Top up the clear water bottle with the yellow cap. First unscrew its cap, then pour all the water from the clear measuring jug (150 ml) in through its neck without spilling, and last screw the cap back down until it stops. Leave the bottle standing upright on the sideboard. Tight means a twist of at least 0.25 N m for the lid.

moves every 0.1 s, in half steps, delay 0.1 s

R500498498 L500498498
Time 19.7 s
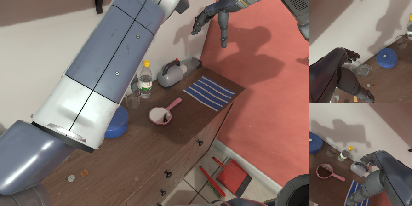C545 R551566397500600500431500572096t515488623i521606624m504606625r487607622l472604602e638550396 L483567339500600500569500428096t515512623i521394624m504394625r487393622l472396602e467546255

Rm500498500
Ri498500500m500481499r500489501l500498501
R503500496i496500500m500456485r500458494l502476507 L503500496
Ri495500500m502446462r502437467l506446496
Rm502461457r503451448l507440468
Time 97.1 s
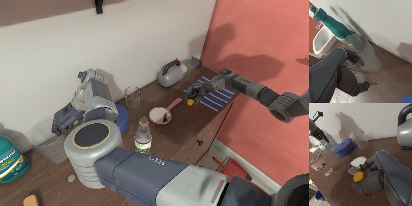C545 R555653408453542422414500551014t516525625i515564625m507545562r490543556l478541551e635617367 L432644354500600500592500540042t515482624i524425626m507425626r490457556l478458550e480575291

hold
hold
Rt500518495
L500500498t503473493i498515497m499515496
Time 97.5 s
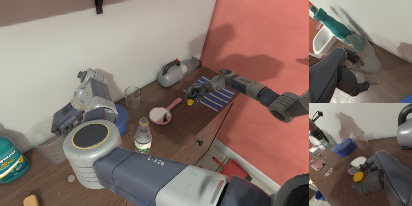C545 R555653408453542422414500551014t515525624i515564625m507545562r490543556l478541551e635617367 L432644354500600500592500540042t515482624i524425626m507425626r490457556l478458550e480574291

Lt501489498i499506499m499506498
L503500496500500500500t500501500i500499500m500499500
Lt500502500i500498500m500498500
Lt500502500i500497500m500497500
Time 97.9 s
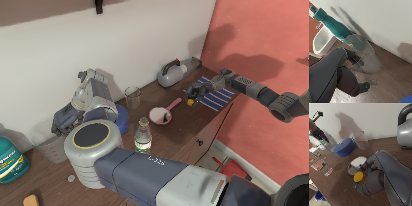C545 R555653408453542422414500551014t514525624i515564626m507545562r490543556l478541551e635617367 L433644354500600500592500540046t515485624i524424626m507423626r490457556l478458550e480575291

Lt500503500i500496500m500496500
Lt500510500i500490500m500490500r500500503l500501501
Lt500511500i500490500m500490500r500500504l501502505
Lt500507500r500501504l500502504
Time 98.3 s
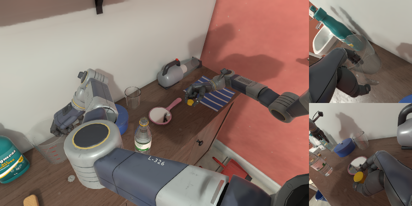C545 R555653408453542422414500551014t514525624i515564625m507545562r490543556l478541551e635617367 L433644354500600500592500540065t515493624i524414626m507414626r490457559l478459552e480575291

Lt500502500m499498499r500504505l501501506
Lr500503504
Lt500499500r500502503l501500504
Lr500500502
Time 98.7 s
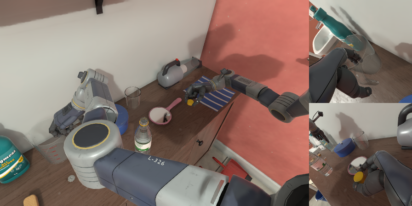C545 R555653408453542422414500551014t514525624i515564625m507545562r490543556l478541551e635617367 L433644354500600500592500540069t515495624i524412626m506412625r490461564l479461558e480575291

hold
Lr500499501
Rt503518495
hold
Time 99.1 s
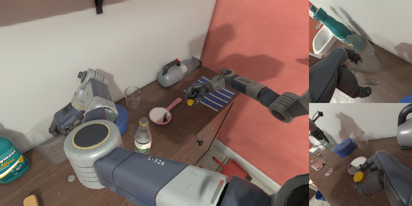C545 R555653408453542422414500551014t514525624i515564626m507545562r490543556l478541551e635617367 L433644354500600500592500540068t515495624i524412626m506412625r490460566l479460559e480575291

L501492496
L501482496
L499466496
L501452496
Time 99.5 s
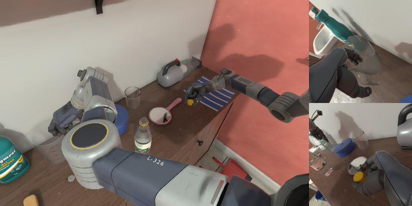C545 R555653408453542422414500551014t516525624i515564626m507545562r490543556l478541551e635617367 L432640354500600500592500540068t515495624i524412626m506412625r490460566l479460559e479573290

L501446496505504497500
L501442496511506496500
L499450494515510495500
L499458494522514494500e472482445
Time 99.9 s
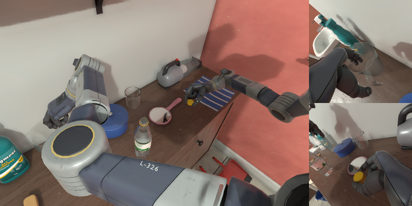C545 R555653408453542422414500551014t516525624i515564626m507545562r490543556l478541551e635617367 L432628354502600507593495535068t515495624i524412626m506412625r490460566l479460559e474568283

L499466494526518491500
L499468494528520491500
Rt501517496 L500472492530520492500
L504474491531520490500
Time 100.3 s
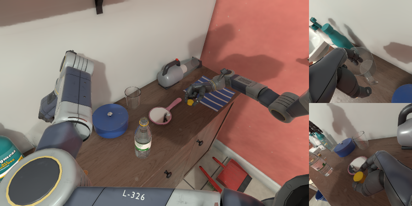C545 R555653408453542422414500551014t516525624i515564626m507545562r490543556l478541551e635617367 L432621354510596527597484519068t515495624i524412626m506412625r490460566l479460559e469568267

R497494495 L512478490529520489500
R491490492 L521484488528518491500
R484484487500496500500 L534492482530518492500e502530427
R477478481500494500500 L547498479531520490500
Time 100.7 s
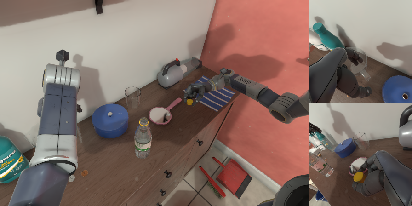C545 R552650406455542421413500550014t516525625i515564625m507545562r490543556l478541551e634617367 L439617352524585547597474498068t515495624i524412626m506412625r490460566l479460559e468573251

R468470475502492500500 L556502476531520490500
R461466472500490500500 L558504477530520492500
R455458469500488500500 L560504477528520491500
R450454466500488500500 L560506477529520489500e536552442
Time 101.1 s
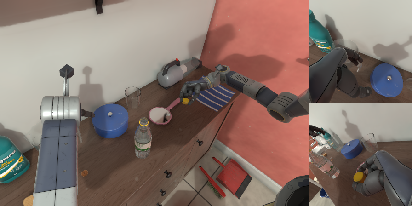C545 R545644400460542418410500544014t516525625i515564625m507545562r490543556l478541551e632617368 L451617348535573559594471479068t515495624i524412626m506412625r490460566l479460559e474586235

R448452463500488500500 L560506477529520489500e542552445
R448452463500486500500 L560504477528520491500e547554450
R448452463500486500500t500518495 L559504479530520492500e551554457
R448452463500486500500 L559506479531520490500e554554462
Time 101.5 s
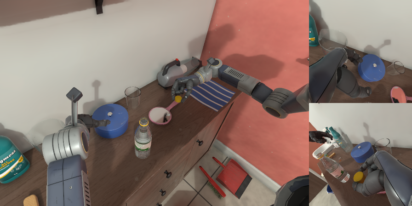C545 R533633392469542415406500534014t515525624i515564625m507545562r490543556l478541551e627614372 L464618344549555567587472459068t515495624i524412626m506412625r490460566l479460559e484597224

R448452463500488502500 L559506479529520489500
R448454463500488502500e468478526 L559508479528520491500
R447456461500486500500 L555512482530520492500
R447460461500486500500 L547520487530520492500
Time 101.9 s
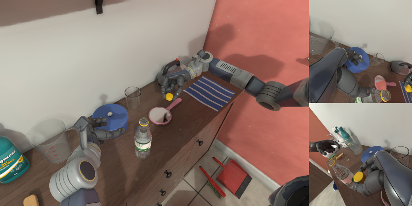C545 R520622382480542412402500522014t514525624i515564626m507545562r490543556l478541551e620610378 L479620340564533569576479439068t515495624i524412626m506412625r490460566l479460559e499610219

R445466460500488500500 L536534493528522491500
R443470458500488500500 L525546499528522491500
R447476459500488502500 L516556503528520491500
R453482462500490502500e455480511 L511562504528520493500
